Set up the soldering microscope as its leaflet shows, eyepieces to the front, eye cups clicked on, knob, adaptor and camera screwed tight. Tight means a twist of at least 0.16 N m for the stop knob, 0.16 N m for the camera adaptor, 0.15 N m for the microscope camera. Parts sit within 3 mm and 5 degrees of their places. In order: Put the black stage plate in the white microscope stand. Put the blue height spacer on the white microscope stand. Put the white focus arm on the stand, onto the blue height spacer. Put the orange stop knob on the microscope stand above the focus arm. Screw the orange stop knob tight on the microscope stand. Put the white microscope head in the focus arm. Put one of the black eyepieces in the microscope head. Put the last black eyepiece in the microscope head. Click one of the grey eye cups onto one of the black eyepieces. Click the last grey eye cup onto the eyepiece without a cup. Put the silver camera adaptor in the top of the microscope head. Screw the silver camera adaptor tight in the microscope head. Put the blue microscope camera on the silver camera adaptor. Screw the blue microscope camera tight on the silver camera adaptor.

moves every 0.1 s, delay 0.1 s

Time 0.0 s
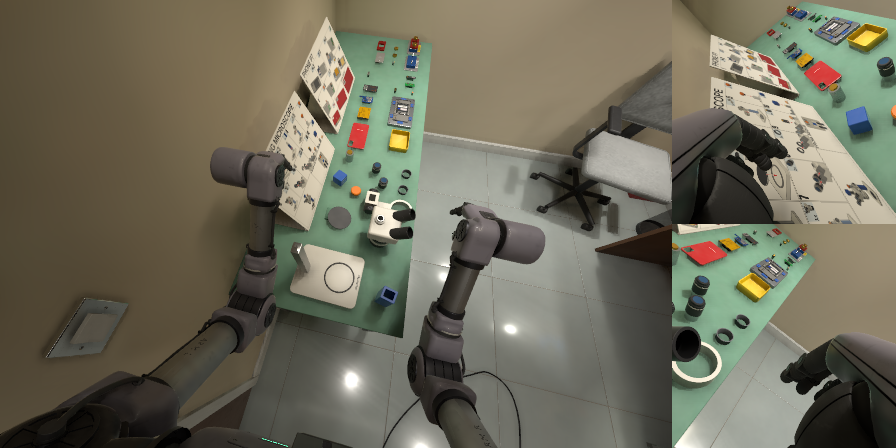C566 R586647313500600500522500597096t515488623i526605624m505606625r484606622l460602603e553642228 L460639348500600500478500403096t515512623i526395624m505394625r484394622l460398603e453638260 E513565

hold
R500498500 L500498500
R500491500e500491500 L500492500e500491500
R500483500e500482499 L500483500e500482499
R500477501e500478500 L500477500e500477500
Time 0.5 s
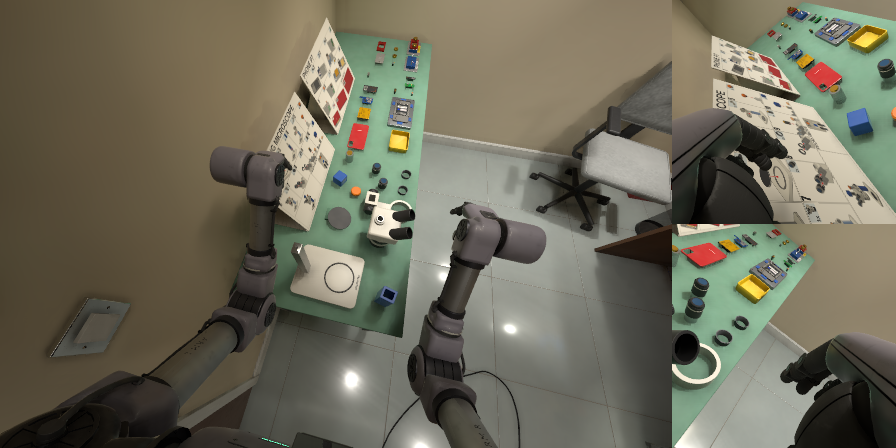C566 R584648314500600500522500597096t515488623i526605624m505606625r484606622l460602603e551644229 L458641348500600500478500403096t515512623i526395624m505394625r484394622l460398603e451640261 E513565

R500474500e501477503 L500473500e501477503
R500474500e501478503 L500474500e501478503
R500479500e500480500 L500479501e500480500
R500480499e500480500 L500480500e500479500
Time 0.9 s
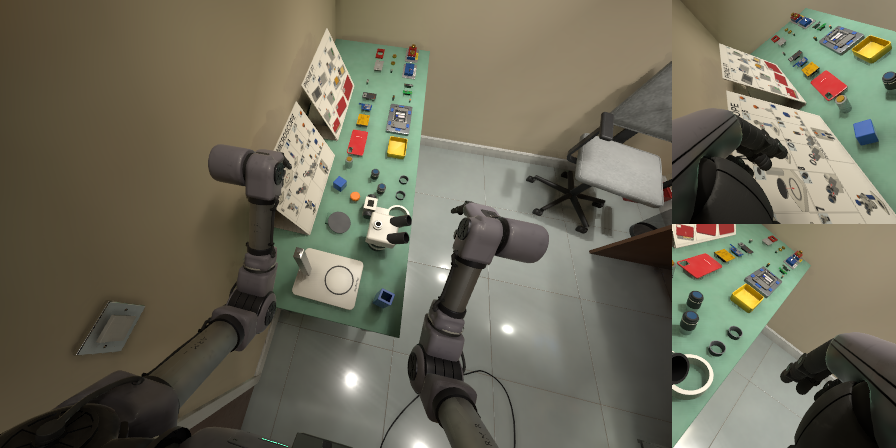C566 R581647314500600500522500597096t515488623i526605624m505606625r484606622l460602603e549643230 L456639348500600500478500403096t515512623i526395624m505394625r484394622l460398603e449639261 E513565

R500481500e500480499 L500480500e500480500
R500482501e500481499 L500482500e500481499
R500487500e500482497 L500487500e499482496
R500494499e499489497 L500494500e499489497
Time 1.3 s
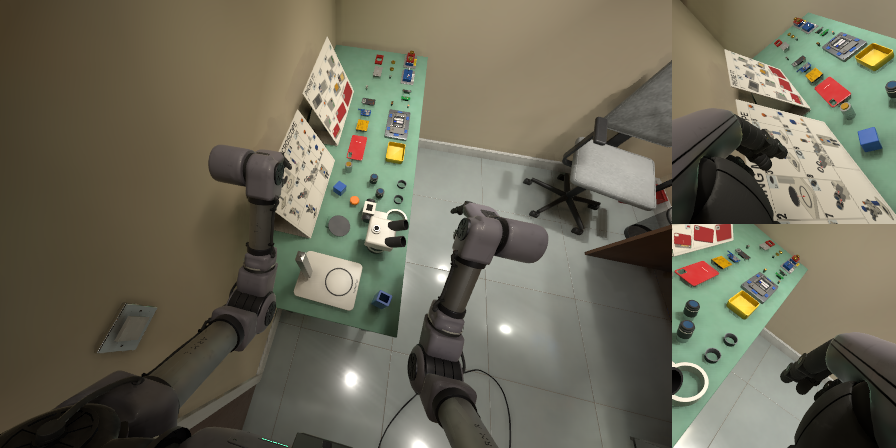C565 R583642317500600500522500597096t515488623i526605624m505606625r484606622l460602603e550638232 L457634351500600500478500403096t515512623i526395624m505394625r484394622l460398603e450634264 E513565

hold
R500500500
hold
hold
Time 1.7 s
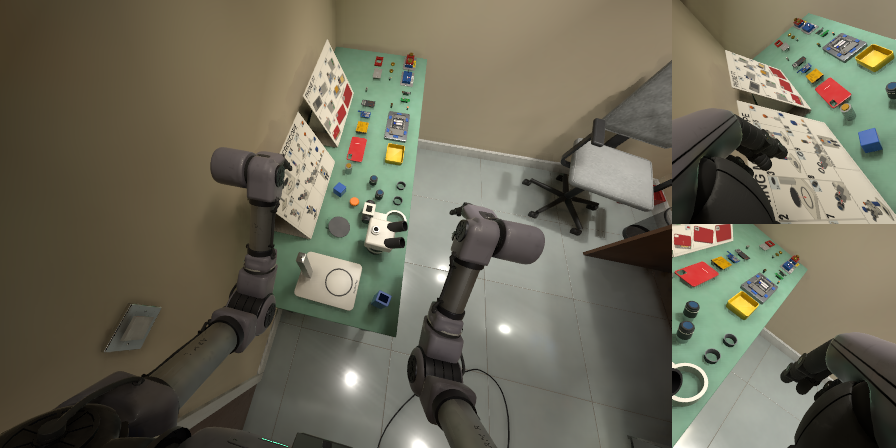C565 R585651313500600500523500597096t515488623i526605624m505606625r484606622l460602603e553646228 L460643348500600500477500403096t515512623i526395624m505394625r484394622l460398603e452642260 E513565

hold
B499497504
B499491510
B498483517
B497476524
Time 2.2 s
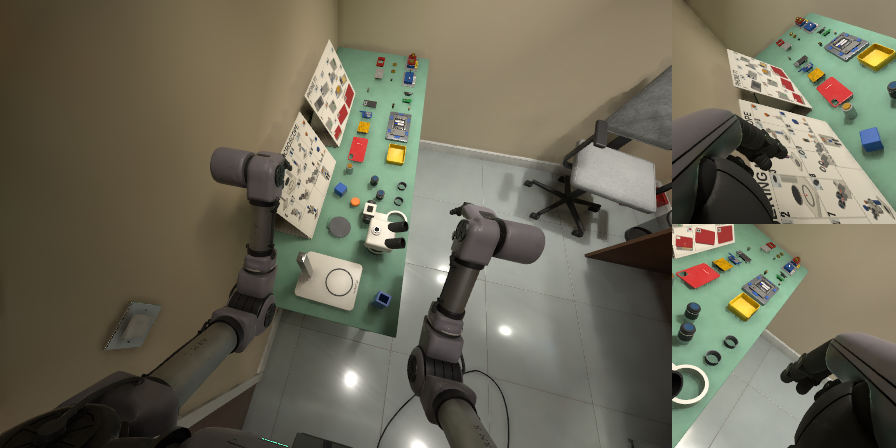C565 R586650312500600500521500598096t515488623i526605624m505606625r484606622l460602603e555645227 L460642345500600500479500402096t515512623i526395624m505394625r484394622l460398603e454641257 E513565

B496469531
B495464538
B495458544
B494452550
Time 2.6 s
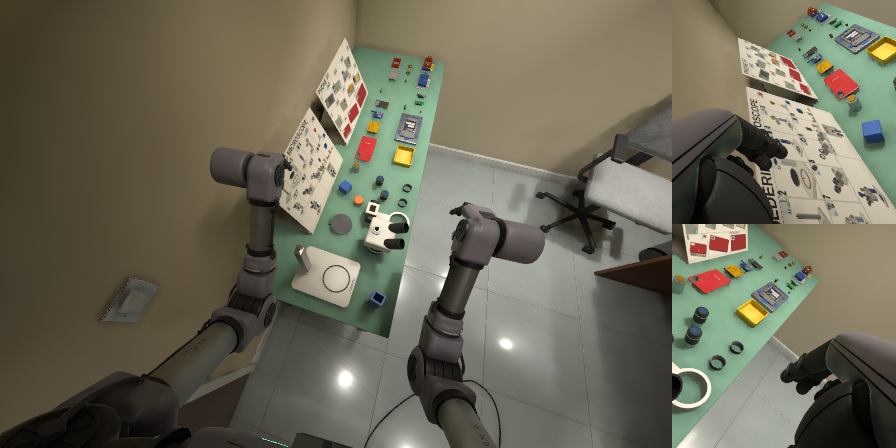C565 R584652319500600500518500598096t515488623i526605624m505606625r484606622l460602603e557647233 L457644348500600500481500402096t515512623i526395624m505394625r484394622l460398603e454643258 E513565

B494448555
B494443559
B494439563
B494436567
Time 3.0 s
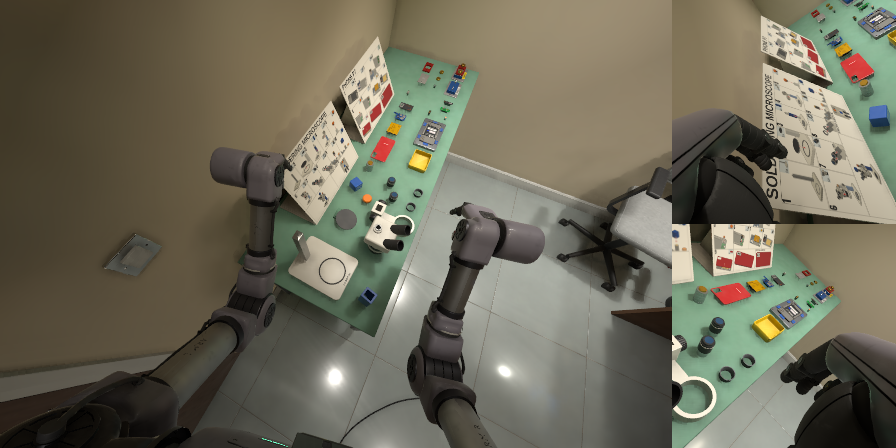C566 R586652316500600500518500598096t515488623i526605624m505606625r484606622l460602603e559647230 L459644345500600500482500402096t515512623i526395624m505394625r484394622l460398603e457643255 E513565

B494432571
B493429573
B493428575
B494429575
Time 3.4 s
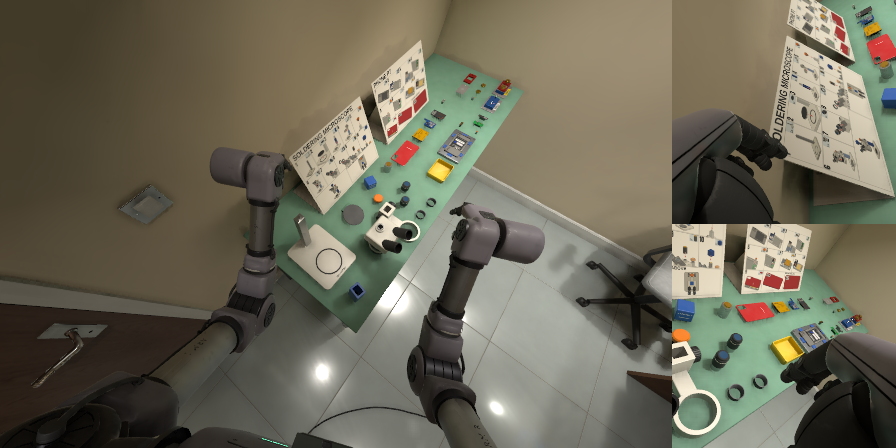C565 R587648319500600500517500598096t515488623i526605624m505606625r484606622l460602603e561643234 L460640347501600500483500402096t515512623i526395624m505394625r484394622l460398603e458639257 E513565

B494427577
B493427575
B493429573
B494431572
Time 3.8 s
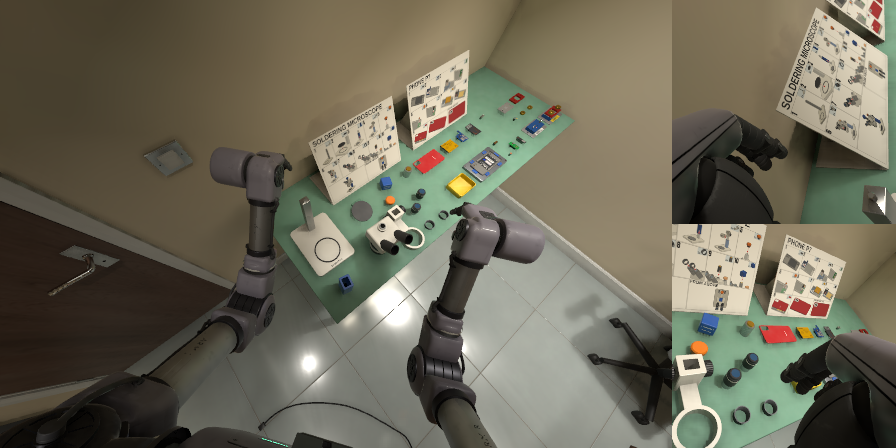C566 R586653314500600500517500598096t515488623i526605624m505606625r484606622l460602603e560648228 L459645342500600500483500402096t515512623i526395624m505394625r484394622l460398603e458644251 E513565

B494433570
B494436567
B494440563
B494444559
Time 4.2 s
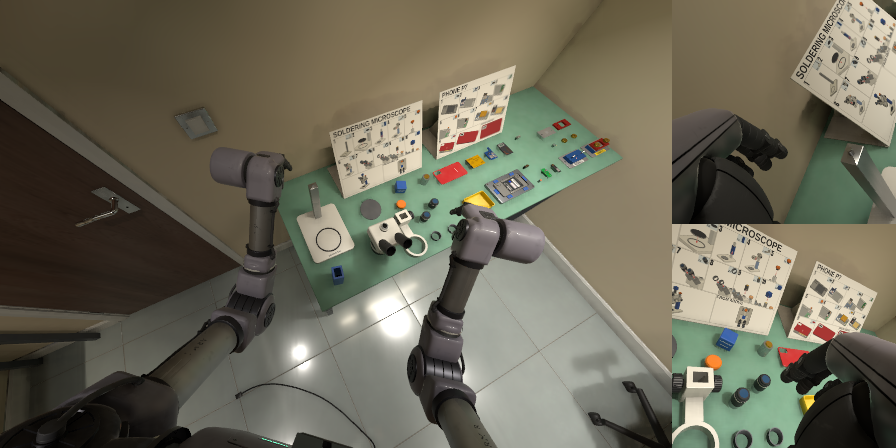C566 R582653314500600500518500598096t515488623i526605624m505606625r484606622l460602603e555648229 L455646344500600500481500402096t515512623i526395624m505394625r484394622l460398603e453644254 E513565

B494449554
B494454548
B495460541
B496465536
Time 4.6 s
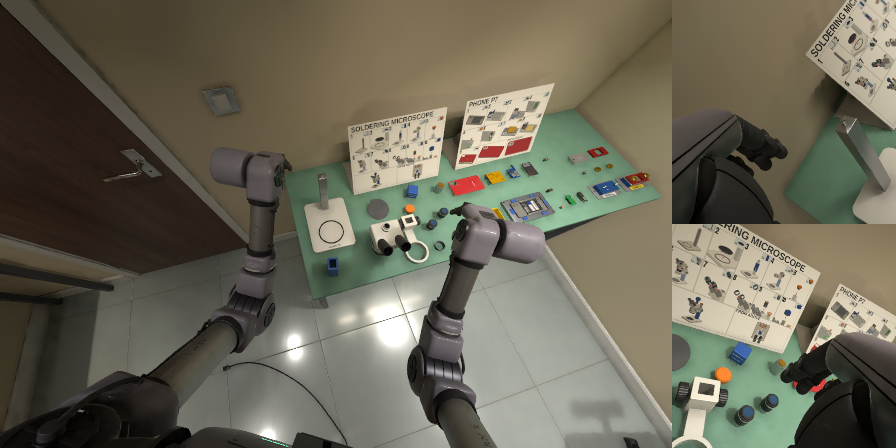C566 R584650316500600500519500598096t515488623i526605624m505606625r484606622l460602603e556645231 L458642346500600500481500402096t515512623i526395624m505394625r484394622l460398603e454641257 E513565

B496473529
B497479522
B498485515
B499492508
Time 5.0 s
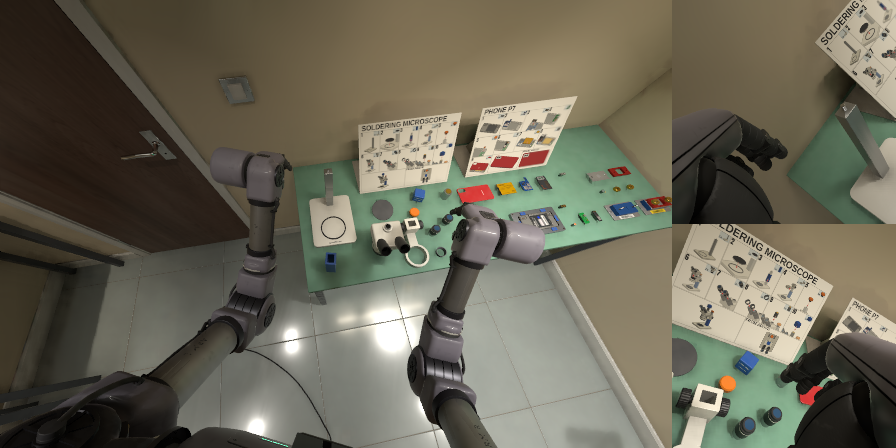C566 R586648309500600500521500598096t515488623i526605624m505606625r484606622l460602603e555643224 L460640342500600500479500402096t515512623i526395624m505394625r484394622l460398603e453638253 E513565

B499497505
B500497508
B500494516
B500489525
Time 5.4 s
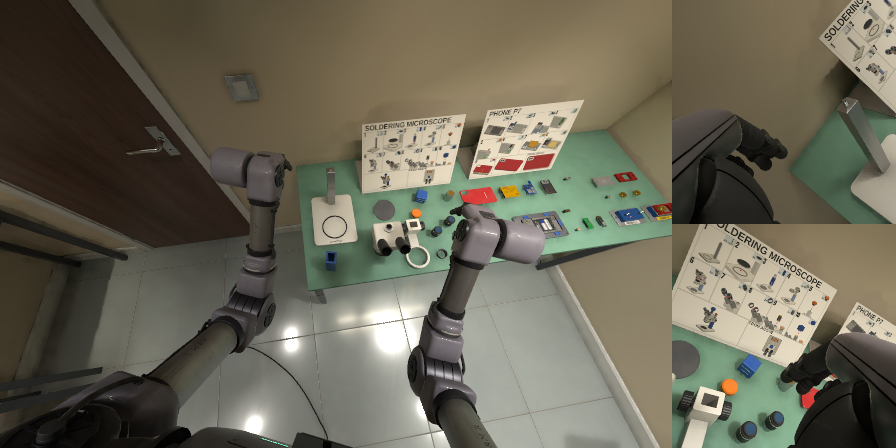C565 R583650315500600500522500598096t515488623i526605624m505606625r484606622l460602603e552645230 L458642348500600500478500402096t515512623i526395624m505394625r484394622l460398603e451641260 E513565

B500485534
B501482542
B501479549
B501476556
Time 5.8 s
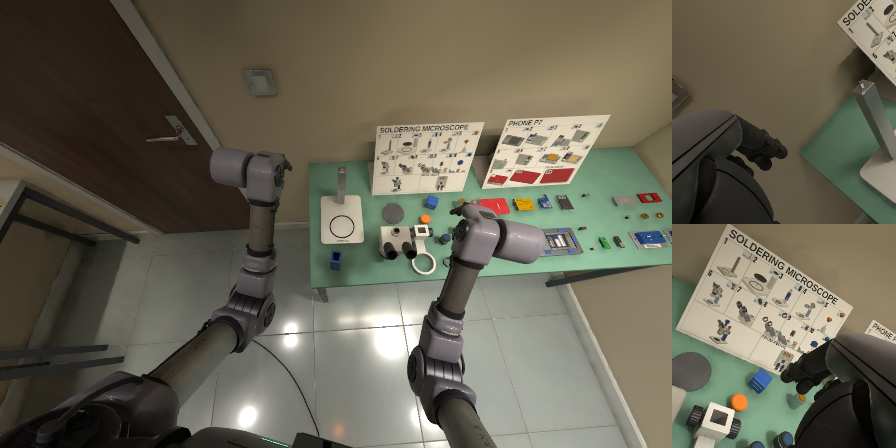C565 R582650317500600500519500598096t515488623i526605624m505606625r484606622l460602603e553645232 L455642347500600500481500402096t515512623i526395624m505394625r484394622l460398603e451641258 E513565

B501473562
B502471568
B502469573
B502469574
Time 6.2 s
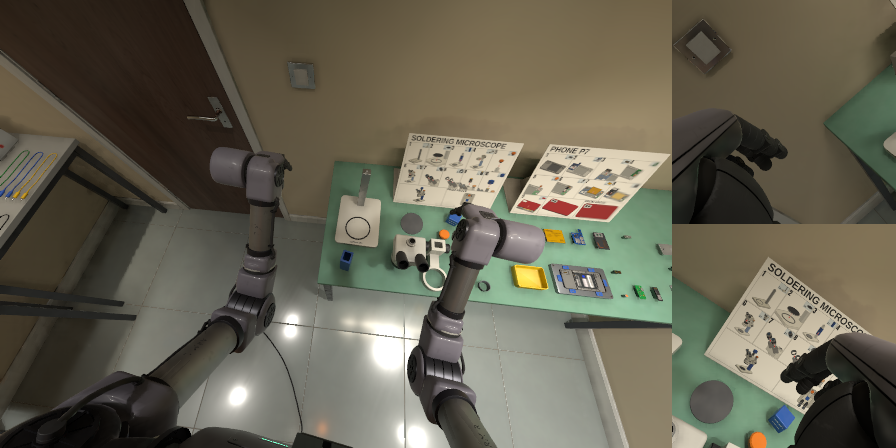C565 R581650318500600500517500599096t515488623i526605624m505606625r484606622l460602603e553645233 L454642346500600500483500402096t515512623i526395624m505394625r484394622l460398603e450641256 E513565

B502467578
B503466581
B503465583
B503464584
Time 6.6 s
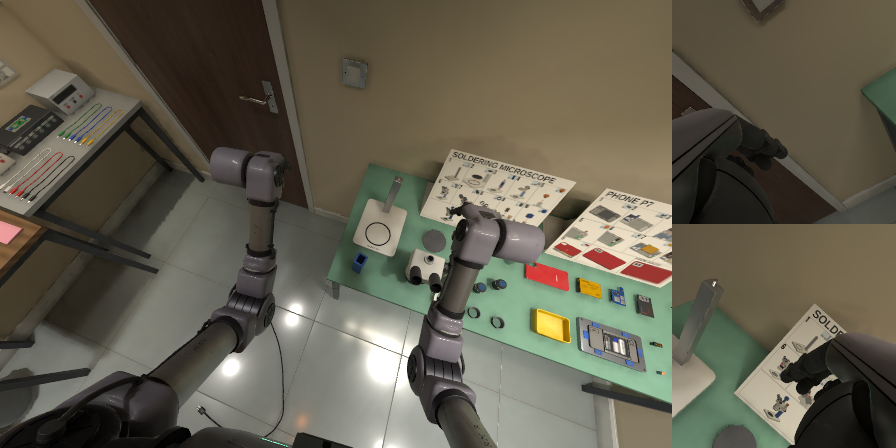C566 R582652324500600500516500599096t515488623i526605624m505606625r484606622l460602603e555647239 L454644351500600500483500401096t515512623i526395624m505394625r484394622l460398603e452643261 E513565

B502466581
B502467578
B502467577
B502468574
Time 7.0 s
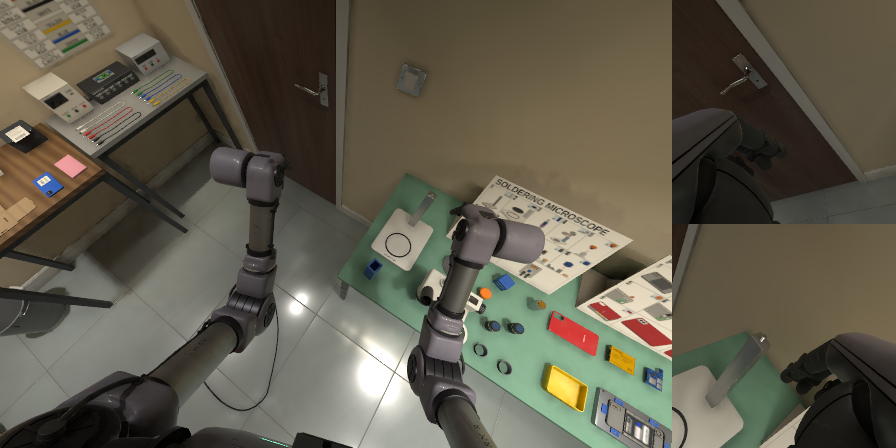C566 R579649316500600500515500599096t515488623i526605624m505606625r484606622l460602603e554644230 L451641341500600500485500401096t515512623i526395624m505394625r484394622l460398603e450640251 E513565

B502471569
B502473564
B502476557
B501479549
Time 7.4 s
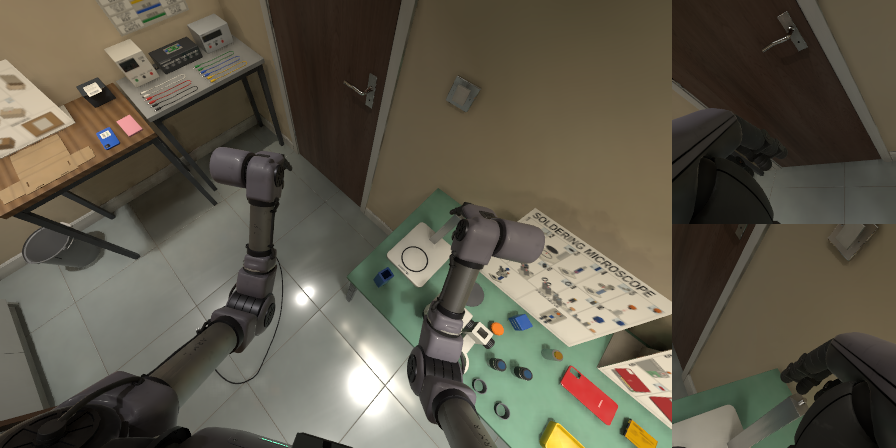C566 R580649314500600500517500599096t515488623i526605624m505606625r484606622l460602603e553644229 L453641342500600500483500401096t515512623i526395624m505394625r484394622l460398603e450640253 E513565

B501482543
B500485536
B500489527
B500492518
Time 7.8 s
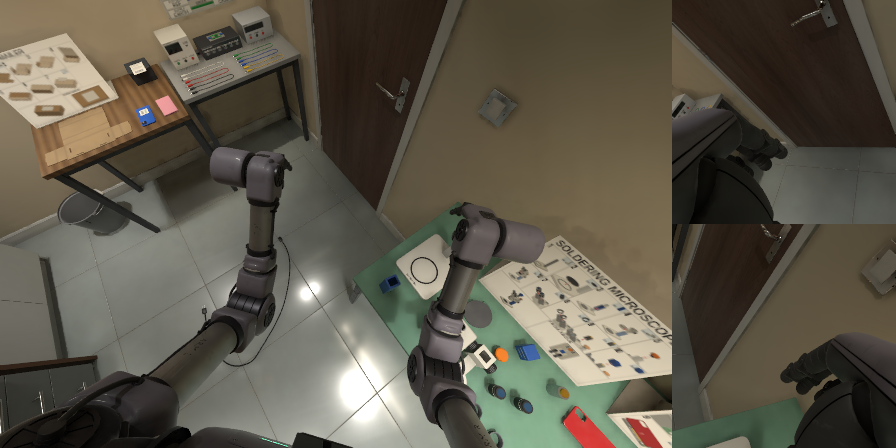C566 R580653316500600500520500598096t515488623i526605624m505606625r484606622l460602603e550648230 L453645347500600500480500402096t515512623i526395624m505394625r484394622l460398603e448644258 E513565

B500496510
hold
hold
hold
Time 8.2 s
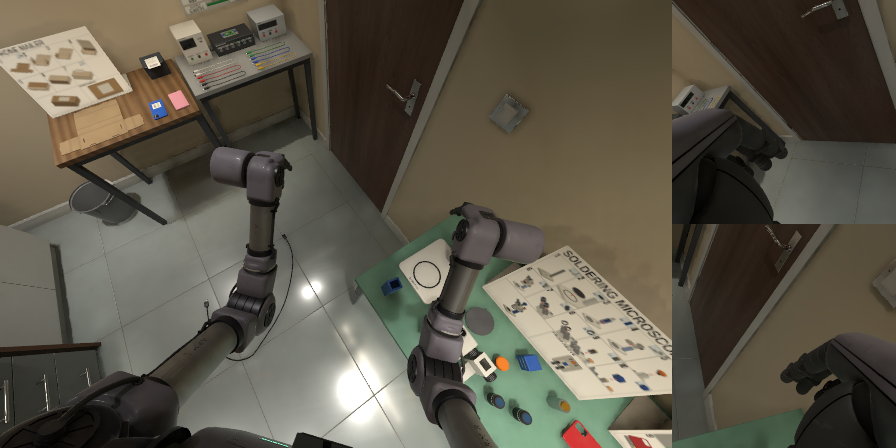C566 R581653314500600500522500598096t515488623i526605624m505606625r484606622l460602603e549648229 L455645348500600500478500402096t515512623i526395624m505394625r484394622l460398603e448644260 E513565

hold
R503509490499494499500
R507519480497488499500
R511527471496483498500
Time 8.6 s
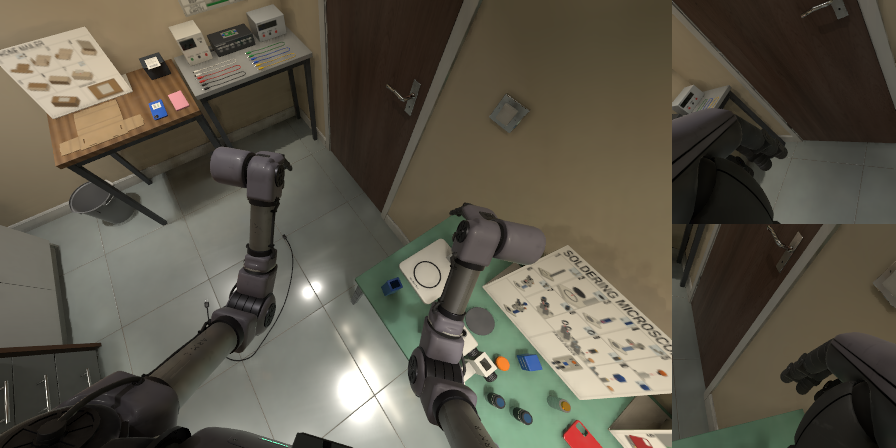C566 R582655311501600499516501599096t515488623i526605624m505606625r484606622l460602603e553650224 L455645348500600500478500402096t515512623i526395624m505394625r484394622l460398603e448644260 E513565

R513531468496479498500
R515534467496478498500
R518535468497478498500
R521536469498478498500
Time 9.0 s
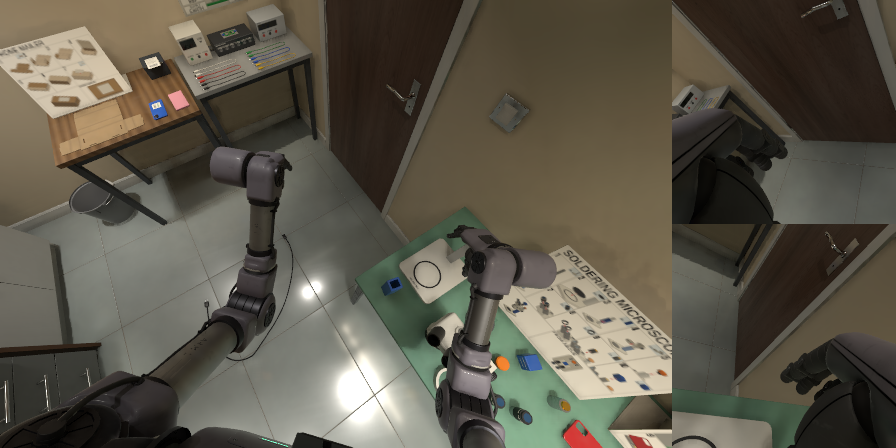C566 R588669298506600494486507599096t515488623i526605624m505606625r484606622l460602603e570651205 L455645348500600500478500402096t515512623i526395624m505394625r484394622l460398603e448644260 E513565

R523535471499480499500
R525534471500482499500
R527533471501483499500
R528532470502484500500
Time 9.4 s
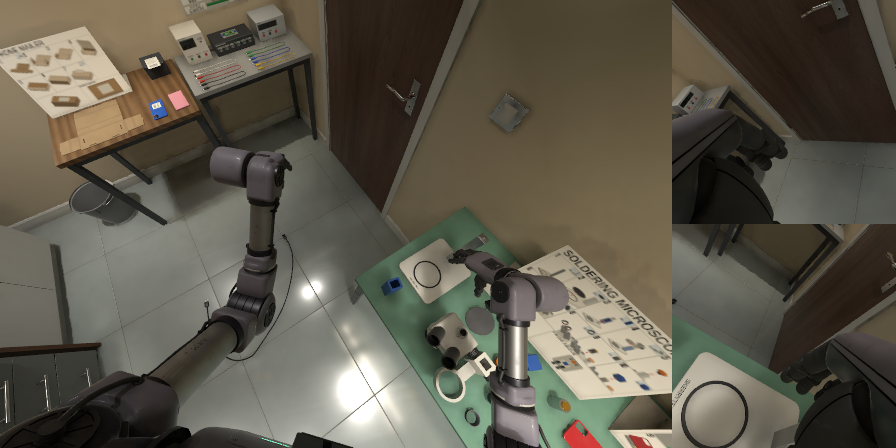C566 R599684285511599495457509590096t515488623i526605624m505606625r484606622l460602603e587645188 L455645348500600500478500402096t515512623i526395624m505394625r484394622l460398603e448644260 E513565

R529532470503486500500
R528531469504487499500
R526530468505488499500
R526530466506490499500
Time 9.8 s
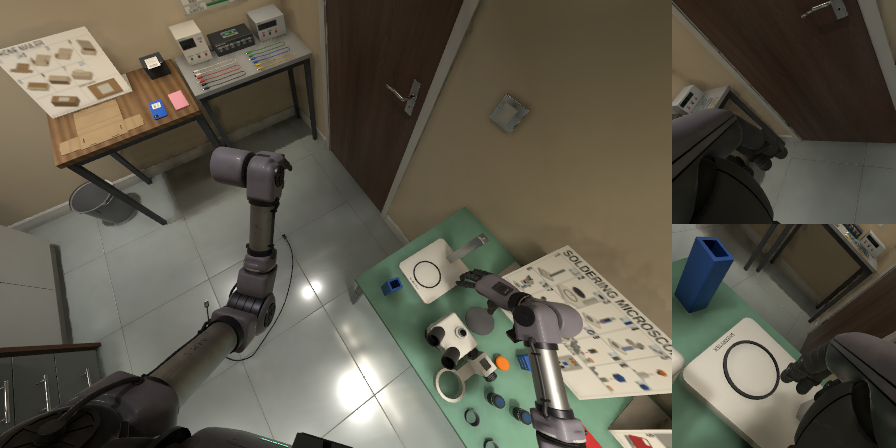C566 R611698272512599502439506579096t515488623i526605624m505606625r484606622l460602603e599635176 L455645348500600500478500402096t515512623i526395624m505394625r484394622l460398603e448644260 E513565

R525530465507492499500
R523529468507494498500
R522529473507497497500
R517528484505499497500
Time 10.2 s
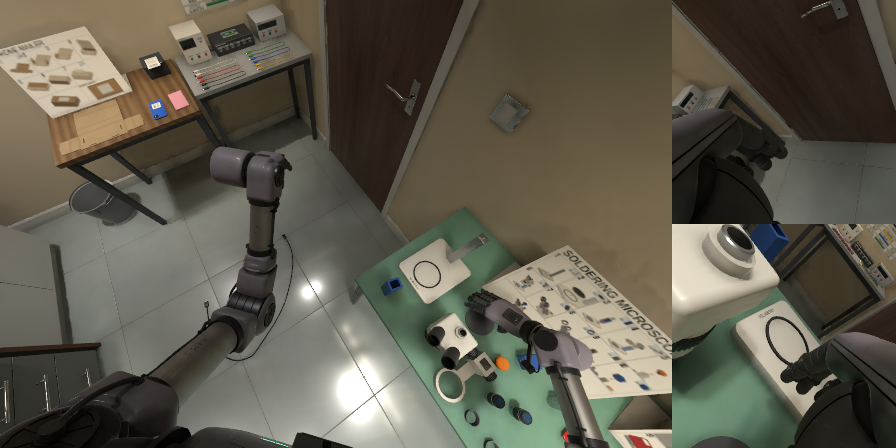C566 R621711258513598513431500572096t515488623i526605624m505606625r484606622l460602603e604628169 L455645348500600500478500402096t515512623i526395624m505394625r484394622l460398603e448644260 E513565

R510524494
R504515499
R501505500
hold
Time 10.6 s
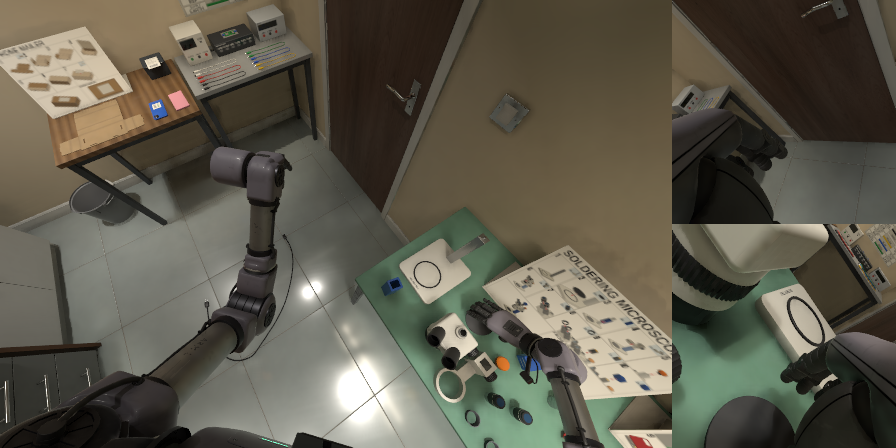C566 R625719255515597517431498572096t515488623i526605624m505606625r484606622l460602603e601631172 L455645348500600500478500402096t515512623i526395624m505394625r484394622l460398603e448644260 E513565

hold
R499501503500508500500
R498504506500515500500
R498510505500514500500
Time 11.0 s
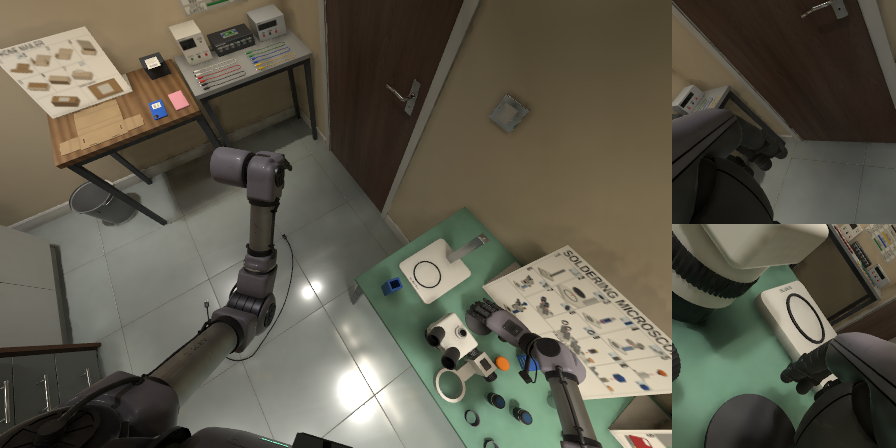C566 R626720256516597515437499577096t515488623i526605624m505606625r484606622l460602603e599633171 L455645348500600500478500402096t515512623i526395624m505394625r484394622l460398603e448644260 E513565

R500515504500510500500
R503518503500506500500
R504518503
R502512501
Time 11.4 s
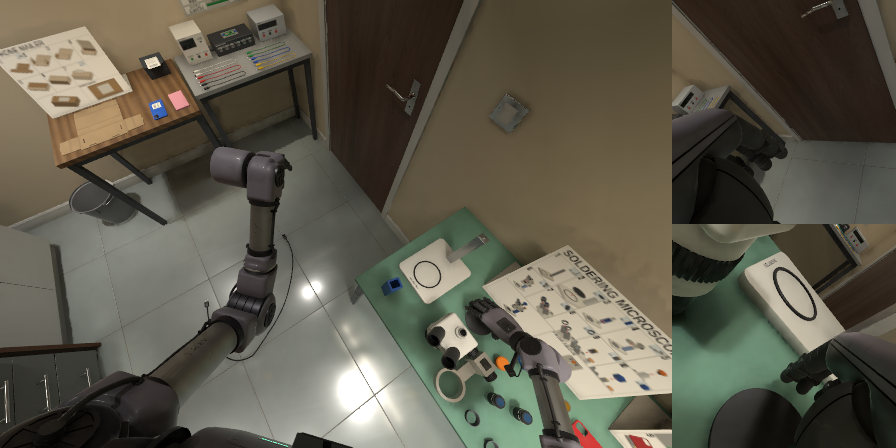C566 R626726258518598513447498585096t515488623i526605624m505606625r484606622l460602603e595638175 L455645348500600500478500402096t515512623i526395624m505394625r484394622l460398603e448644260 E513565

hold
hold
hold
Rt500502501i500499501m500498500r500498500l500499501
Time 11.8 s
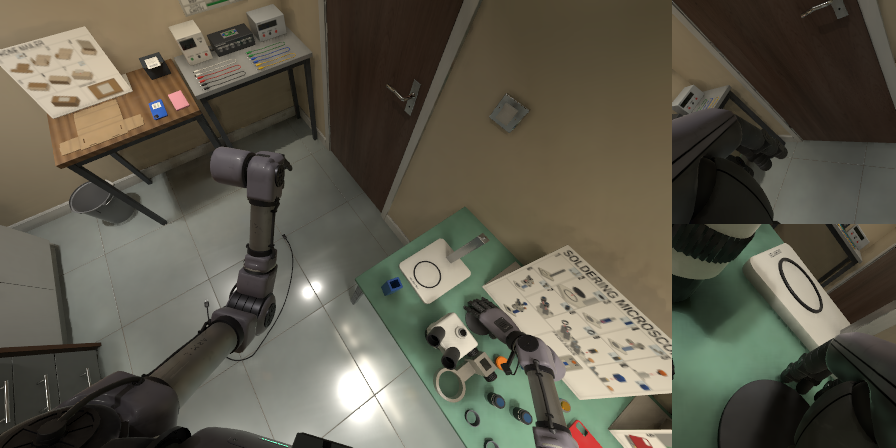C566 R626728258518598513447499585096t515488623i526605624m505606625r484606622l460602603e594638176 L455645348500600500478500402096t515512623i526395624m505394625r484394622l460398603e448644260 E513565

Rt500505501i500495501m500495500r500495500l501496502
Rt500508501i499492501m500492500r501492500l501494503
Rt500507501i499492500m500495500r500495500l502493503
Rt500501501i500504499m500495500r500495500
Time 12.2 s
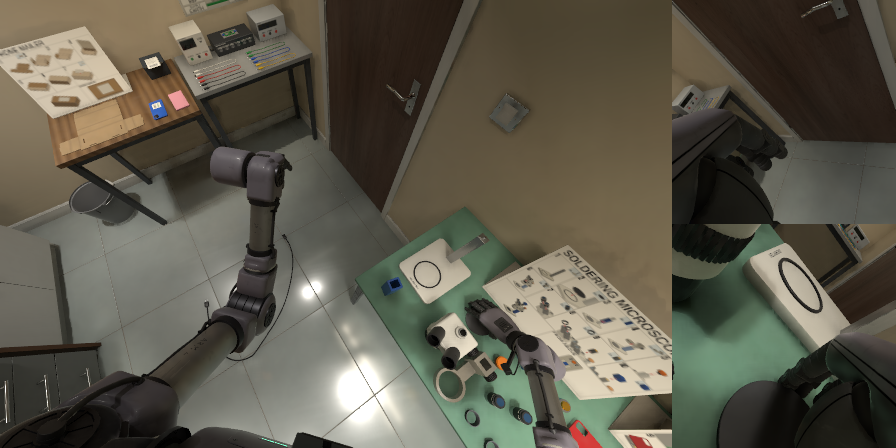C566 R626728258518598513447499585092t515492624i525598627m505599625r485599622l462596606e594638176 L455645348500600500478500402096t515512623i526395624m505394625r484394622l460398603e448644260 E513565

Rt500503501m500499500l500500501
Rt500510502i500501500m500498500l500501500
Rt500517502i500495501m500497500
R500498501t500520502i500492502m500494500
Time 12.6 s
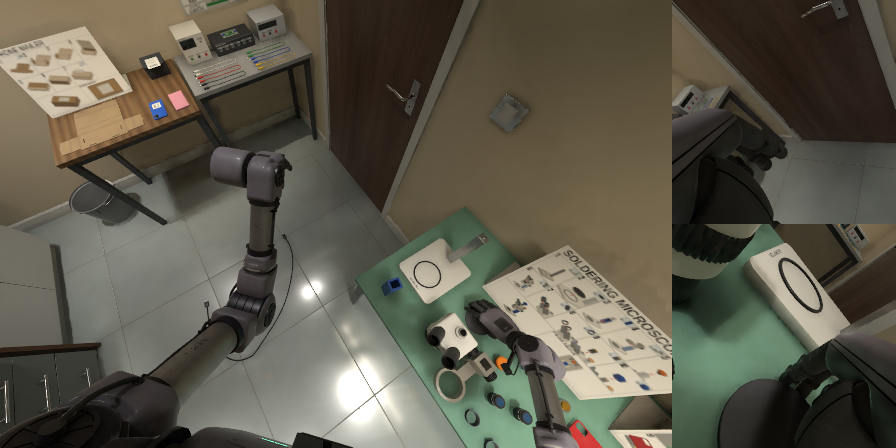C566 R626728258518598513447499585090t515496625i525601626m505600625r485596622l462595607e594638176 L455645348500600500478500402096t515512623i526395624m505394625r484394622l460398603e448644260 E513565

R499489502m500492501
R496481504t501516501i499491502m500490501r500499500
R488480510499500501500
R479484518498500502500
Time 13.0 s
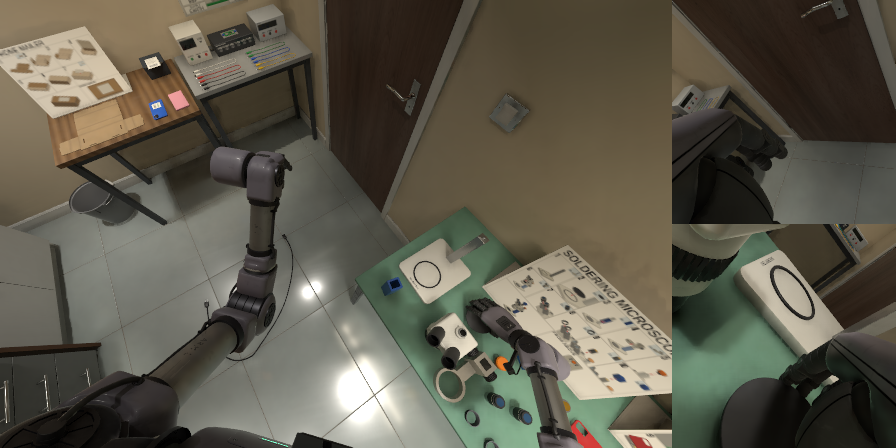C566 R624722260517598512447499585088t514497625i525600626m505600625r485596622l462595607e595637173 L455645348500600500478500402096t515512623i526395624m505394625r484394622l460398603e448644260 E513565

R472485526497501502500i500493502
R469485530497502502500
R467484533498504502500
R466485534499506502500
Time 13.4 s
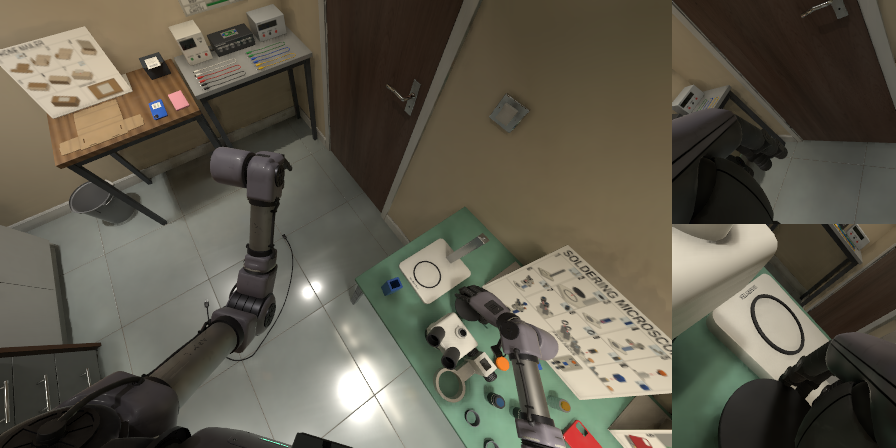C566 R611715272515599508450501587089t515497625i525601626m505600625r485595622l462595607e587643178 L455645348500600500478500402096t515512623i526395624m505394625r484394622l460398603e448644260 E513565

R465489535499507502500
R465494536500507500500
R465498537502506498500
R466502535503506497500
